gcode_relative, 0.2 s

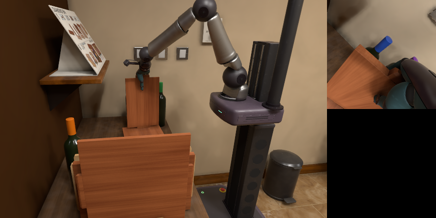R 501 -263 291, -6 -2 -100, 17 -98 1, 8, tips 14 35 124, 25 58 125, 5 57 125, -13 56 122, -28 56 109. Base. Camera 584 945 631, -17 -92 -37, -99 17 2

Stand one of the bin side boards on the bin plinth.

G91 G1 X-0.2 Y0.1 Z-7.7 A0.0 B0.0 C0.0 S0.0
